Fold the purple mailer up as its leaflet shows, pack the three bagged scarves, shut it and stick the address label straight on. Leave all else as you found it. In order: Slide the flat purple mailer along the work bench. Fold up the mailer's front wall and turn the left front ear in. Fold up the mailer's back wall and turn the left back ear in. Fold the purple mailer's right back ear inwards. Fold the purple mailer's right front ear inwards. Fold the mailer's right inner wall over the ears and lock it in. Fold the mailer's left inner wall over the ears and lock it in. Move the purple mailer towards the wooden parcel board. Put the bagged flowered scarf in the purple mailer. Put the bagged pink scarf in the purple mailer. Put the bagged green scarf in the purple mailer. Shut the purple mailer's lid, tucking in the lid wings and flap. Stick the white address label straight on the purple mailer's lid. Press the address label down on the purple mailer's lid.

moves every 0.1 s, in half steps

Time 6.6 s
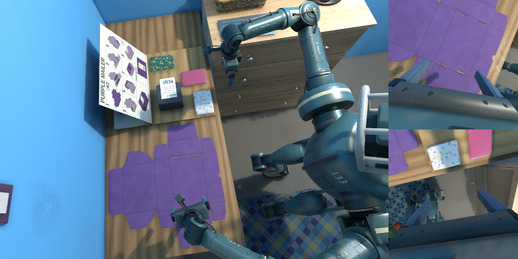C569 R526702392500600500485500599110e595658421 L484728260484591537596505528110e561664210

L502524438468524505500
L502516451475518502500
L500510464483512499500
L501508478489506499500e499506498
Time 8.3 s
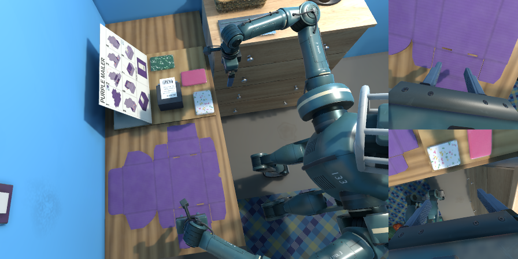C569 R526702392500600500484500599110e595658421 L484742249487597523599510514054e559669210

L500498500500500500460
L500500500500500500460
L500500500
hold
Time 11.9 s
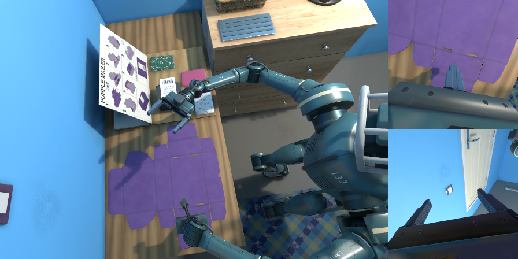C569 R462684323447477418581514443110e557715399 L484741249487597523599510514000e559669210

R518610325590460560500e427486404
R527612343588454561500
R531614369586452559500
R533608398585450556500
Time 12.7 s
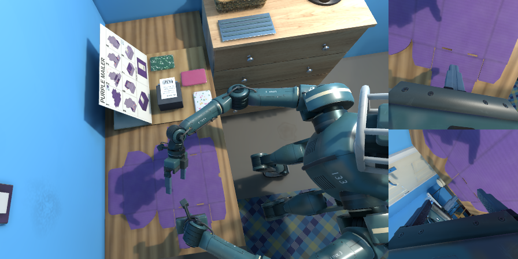C569 R472727277495566425531572562110e536700361 L484742249487597523599510514000e559669210

R502538512565462531500e490454434
R498524520560466526500e494458439
R494510525554472522500
R493500528546476518500
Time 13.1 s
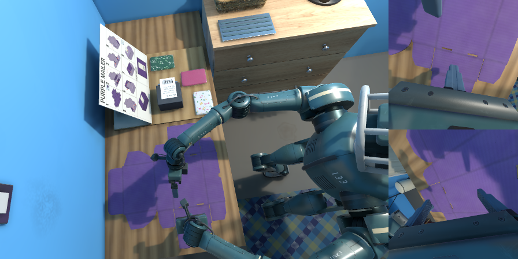C569 R471733281494592460499540592110e534691348 L484741249487597523599510514000e559669210

R492492526539482514500
R493490523531486511500
R496490518523490507500
R496494512516494505500
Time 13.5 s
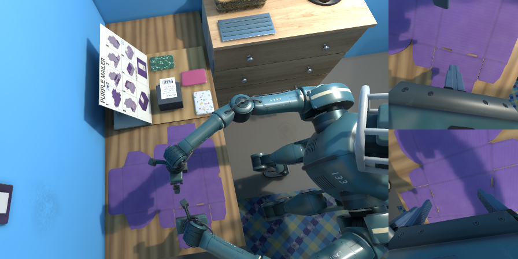C569 R470731286489598482486516598110e535685342 L484741249487597523599510514000e559669210

R498496505
hold
R500500500500500500500
hold
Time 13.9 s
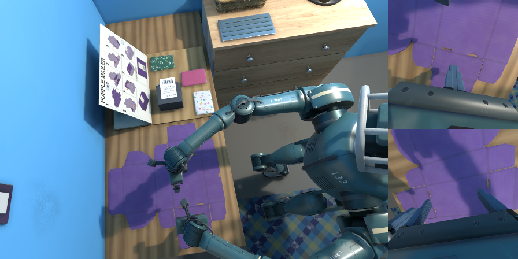C569 R470730287488598486484512598110e535685341 L484741249487597523599510514000e559669210

hold
R501526502500500500480 L500520500
R501552502 L500540500e494528496
R500572500 L500552500e496536493
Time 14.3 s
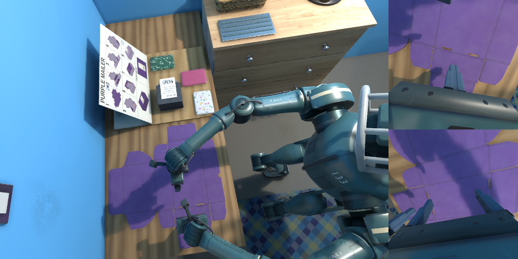C569 R470734287488598486484512598101e535687342 L484744249487597523599510514000e558672209

R502572499 L500548500501498502500
R502566499 L500530500
R500552500
R500530500
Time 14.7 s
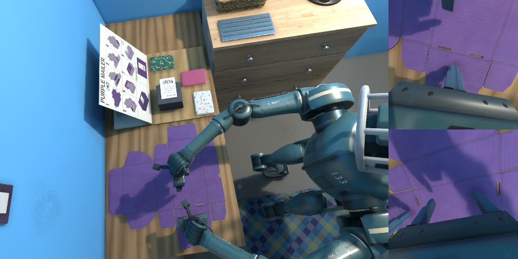C569 R470748287488598486484512598090e535694342 L484752250486596523598511515000e558676209

R500510500
hold
hold
E502501
E519506
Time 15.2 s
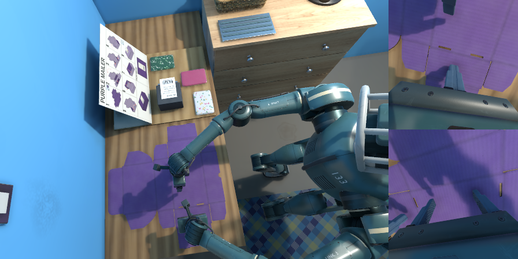C569 R470751287488598486484512598090e535695342 L484752249486596523598511515000e558676209

E547516
E574525
E585529
E572525
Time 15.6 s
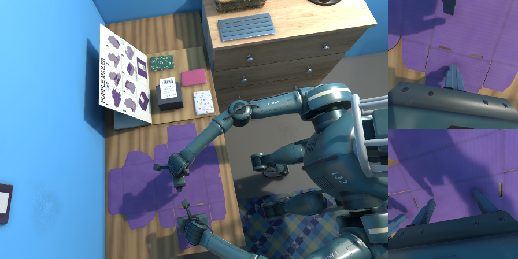C569 R470751287488598486484512598090e535695342 L484752249486596523598511515000e558676209

hold
hold
hold
hold
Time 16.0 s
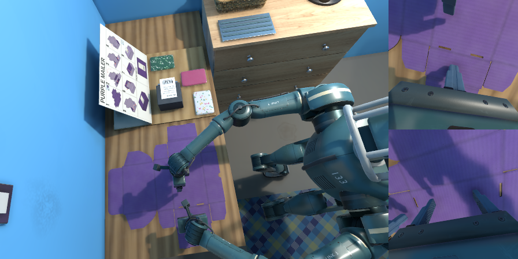C569 R470751287488598486484512598090e535695342 L484752249486596523598511515000e558676209

hold
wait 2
R504506498 L500508500
R506514496 L502516502500502500500
R506518496 L504522502
